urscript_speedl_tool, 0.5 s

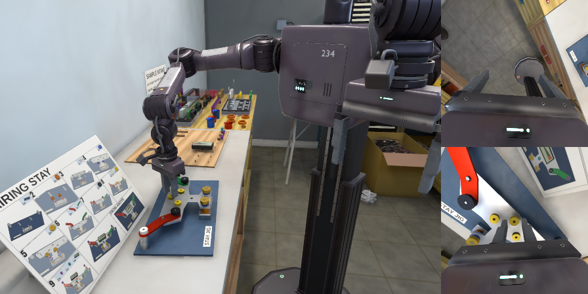R -172 499 818, 0 100 0, -76 0 65, 31. L 226 193 375, 0 100 0, -67 0 74, 110. Base. Camera 1441, -1 39 92, 100 2 0

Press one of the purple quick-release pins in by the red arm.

speedl(in_tool([-0.161, 0.077, -0.061, 0.00, 0.00, 0.00]), a=5) # right
rq_move(184) # right
speedl(in_tool([-0.002, 0.000, -0.001, 0.00, 0.00, 0.00]), a=5) # left
rq_move(0) # left
set_base([0.000, 0.000, 0.000])
